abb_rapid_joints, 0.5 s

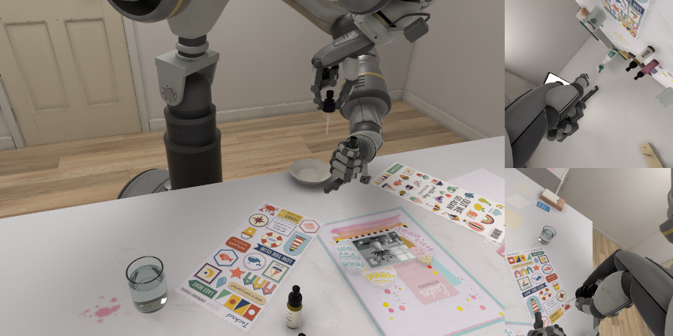R joints 117 38 -117 98 122 -106 -148, 475 -202 1055, -1 -1 -100, -92 -38 1, 8, tips 12 25 104, 13 52 106, 5 38 52, -8 35 47, -18 35 43. L joints 71 10 -111 67 -136 -45 114, 547 -196 921, 64 -76 12, 77 63 -10, 0, tips 45 -84 65, 20 -39 47, 4 -28 51, -10 -27 50, -24 -36 60. Torso joints 262. Camera 635 -760 1293, -40 74 -54, 88 48 0
T_ROB_R: MoveAbsJ [116.7,37.7,-116.6,97.6,122.1,-105.5,-147.9], vmax, fine, tool0;
T_ROB_R: g_MoveTo 8.1;
T_ROB_R: Set_thumb [11.7,24.6,104.0];
T_ROB_R: Set_index [12.7,52.5,105.7];
T_ROB_R: Set_middle [5.3,38.2,52.5];
T_ROB_R: Set_ring [-8.0,35.4,47.1];
T_ROB_R: Set_little [-18.3,34.8,42.5];
T_ROB_L: MoveAbsJ [71.4,10.0,-111.0,67.2,-135.6,-45.3,113.6], vmax, fine, tool0;
T_ROB_L: g_MoveTo 0.0;
T_ROB_L: Set_thumb [45.3,-84.4,65.4];
T_ROB_L: Set_index [19.6,-38.7,46.8];
T_ROB_L: Set_middle [3.8,-27.8,50.9];
T_ROB_L: Set_ring [-9.6,-26.8,49.8];
T_ROB_L: Set_little [-23.7,-36.2,59.6];
Set_torso [261.6];

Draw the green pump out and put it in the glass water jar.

T_ROB_R: MoveAbsJ [119.7,64.1,-119.9,108.6,124.8,-99.3,-126.9], vmax, fine, tool0;
T_ROB_R: g_MoveTo 0.0;
T_ROB_R: Set_thumb [12.7,36.2,100.7];
T_ROB_R: Set_index [15.4,39.3,101.6];
T_ROB_R: Set_middle [5.2,38.2,52.4];
T_ROB_R: Set_ring [-8.1,34.7,47.7];
T_ROB_R: Set_little [-18.0,34.8,42.5];
T_ROB_L: MoveAbsJ [71.4,10.0,-110.9,67.4,-135.5,-45.1,113.5], vmax, fine, tool0;
T_ROB_L: Set_thumb [46.0,-83.7,65.2];
T_ROB_L: Set_index [19.6,-40.0,46.1];
T_ROB_L: Set_middle [3.9,-32.1,47.0];
T_ROB_L: Set_ring [-9.6,-28.6,47.2];
T_ROB_L: Set_little [-24.2,-36.8,59.0];
